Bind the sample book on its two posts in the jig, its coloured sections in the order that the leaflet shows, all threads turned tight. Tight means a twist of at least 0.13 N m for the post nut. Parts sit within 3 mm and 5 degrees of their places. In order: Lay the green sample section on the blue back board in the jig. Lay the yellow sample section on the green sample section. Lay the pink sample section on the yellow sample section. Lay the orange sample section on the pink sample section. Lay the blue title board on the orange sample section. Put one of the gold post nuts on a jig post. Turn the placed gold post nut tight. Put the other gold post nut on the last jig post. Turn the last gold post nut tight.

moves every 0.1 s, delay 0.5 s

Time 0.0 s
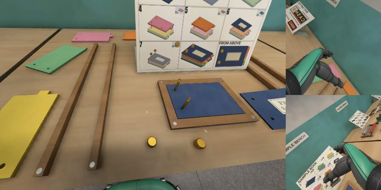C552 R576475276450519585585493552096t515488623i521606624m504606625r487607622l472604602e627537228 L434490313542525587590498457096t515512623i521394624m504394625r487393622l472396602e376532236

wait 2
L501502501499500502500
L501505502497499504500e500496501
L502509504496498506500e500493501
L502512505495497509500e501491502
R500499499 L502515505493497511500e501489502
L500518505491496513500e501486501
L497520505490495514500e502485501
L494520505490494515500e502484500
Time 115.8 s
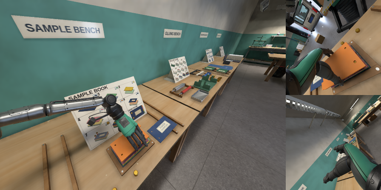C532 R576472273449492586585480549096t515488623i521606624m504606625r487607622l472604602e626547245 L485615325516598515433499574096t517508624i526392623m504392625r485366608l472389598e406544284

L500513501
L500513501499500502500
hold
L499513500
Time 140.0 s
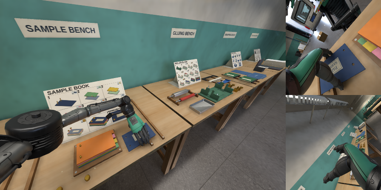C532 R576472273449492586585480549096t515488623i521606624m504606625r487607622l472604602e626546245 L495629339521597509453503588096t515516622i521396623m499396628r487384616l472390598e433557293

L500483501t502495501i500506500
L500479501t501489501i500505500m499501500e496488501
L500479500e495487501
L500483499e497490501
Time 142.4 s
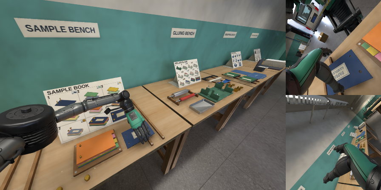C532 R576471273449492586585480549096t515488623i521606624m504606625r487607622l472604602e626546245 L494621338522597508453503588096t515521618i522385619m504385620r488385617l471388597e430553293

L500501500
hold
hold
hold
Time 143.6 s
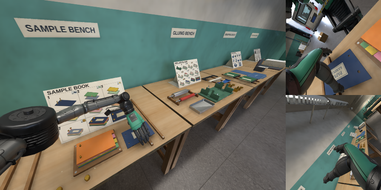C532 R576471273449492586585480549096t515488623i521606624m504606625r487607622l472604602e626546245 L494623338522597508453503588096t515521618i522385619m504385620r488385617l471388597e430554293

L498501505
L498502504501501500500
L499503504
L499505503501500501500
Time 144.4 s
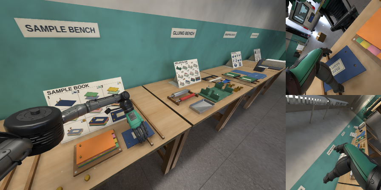C532 R576471273449492586585480549096t515488623i521606624m504606625r487607622l472604602e626546245 L492624342521597511455500589096t515521618i522385619m504385620r488385617l471388597e433554293

L500505501
L501504500
hold
hold
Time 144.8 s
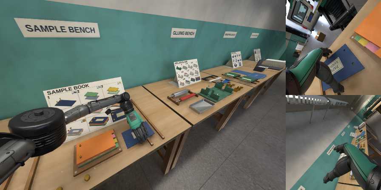C532 R576471273449492586585480549096t515488623i521606624m504606625r487607622l472604602e626546245 L492626343520597511455499589096t515521618i522385619m504385620r488385617l471388597e435555293

Lt500501500
Lt499498502
Lt500489505
Lt501492504
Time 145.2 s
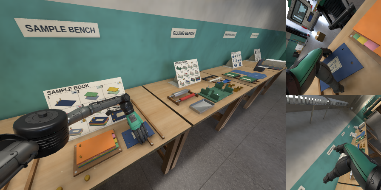C532 R576471273449492586585480549096t515488623i521606624m504606625r487607622l472604602e626546245 L492629343520597511455499589096t515521618i522385619m504385620r488385617l471388597e436557293

Lt502490504
Lt503482505
Lt501480505
Lt501480504
Lt499480503m500501501
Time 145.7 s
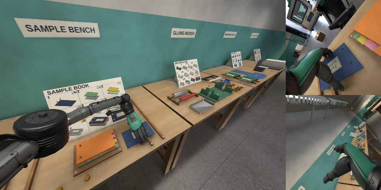C532 R576471273449492586585480549096t515488623i521606624m504606625r487607622l472604602e626546245 L492629343520597511455499589096t515516621i522385619m504385620r488385617l471388597e436557293

Lt499480503
Lt498479502
Lt498479502i499505502
Lt498478502
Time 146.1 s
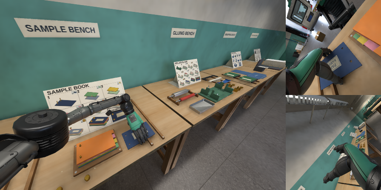C532 R576471273449492586585480549096t515488623i521606624m504606625r487607622l472604602e626546245 L492629343520597512455499589096t517504625i522383618m504383619r488385617l471388597e436557293

Lt500485502i500505502m500505501
Lt501497501i500502502m500503501
Lt502505499i501500500m500501500r500499500
Lt501508498i501498499m501498499r500498499l500498499
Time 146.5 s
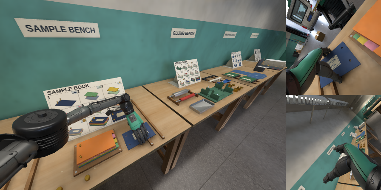C532 R576471273449492586585480549096t515488623i521606624m504606625r487607622l472604602e626546245 L492628343520597512455498589096t515500626i522380617m504379619r488384617l471388597e436557293

Lt500508499i501497498m501497499r500497498l500497498
Lt500506499i501497498m500496498r500497497l500497497
Li501498498m500497498r500499499l500499499
Li501498498m500497498r500501501l500501501
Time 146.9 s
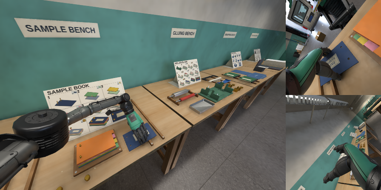C532 R576471273449492586585480549096t515488623i521606624m504606625r487607622l472604602e626546245 L492628343520597511455499589096t514493627i521379617m503379618r488384617l471388597e436557293

Lr500503502l500503502
L500501500500500500500r500504503l500504503
Lm500501501r500504502
L501501499499500499500r500503502
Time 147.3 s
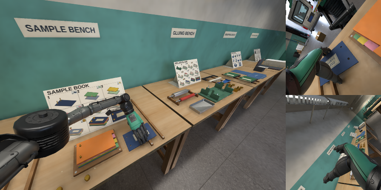C532 R576471273449492586585480549096t515488623i521606624m504606625r487607622l472604602e626546245 L492628343520597511455500589096t515502626i521376615m504376617r488381614l471385594e437557293

Li500501501l500501501
L501501499i500502502r500503502
Li500503502m500501500
Li500504503m500502502r500503501
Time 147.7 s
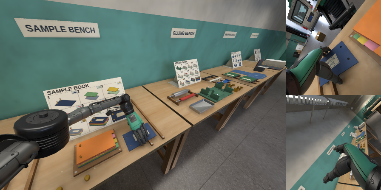C532 R576471273449492586585480549096t515488623i521606624m504606625r487607622l472604602e626546245 L492629343520597511455500589096t515503625i522375613m504374615r488384616l471389597e437557293

Li500504503m500504503
L500501500500500501500m500504503
Li500504503m500504503
Lm500504502
Li500504502m500504502
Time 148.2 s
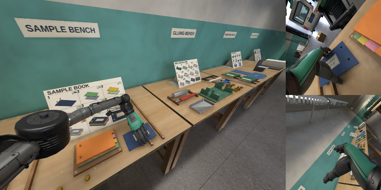C532 R576471273449492586585480549096t515488623i521606624m504606625r487607622l472604602e626546245 L493629343521597510455501589096t515503625i522377615m504376617r488386618l471390598e437558293

Lm501505502
Lr499500500
Lm501504501
Lt500499500i500502501m500504502
L499499501t500501499i500501499m500502500r500498499l500499499
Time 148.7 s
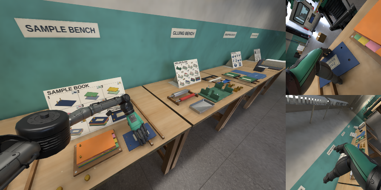C532 R576471273449492586585480549096t515488623i521606624m504606625r487607622l472604602e626546245 L493629342521597509455502589096t515503625i522378617m504378619r488388618l471390598e437558293

L499496501i499500499r500497499
L500494501
L500492500i500498500e498492501
L501492498t500507498i500501501
L503493496t500512496i500504502m500502501r500501500
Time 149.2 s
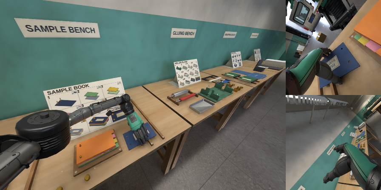C532 R576471273449492586585480549096t515488623i521606624m504606625r487607622l472604602e626546245 L493629342521597509455501589096t515504625i522381618m504381620r487388618l471390598e437558293

L505496494t500512495i500505502m500503501
L505498494t500509496i500504502m500503501
L504499495
L503499496i500502501
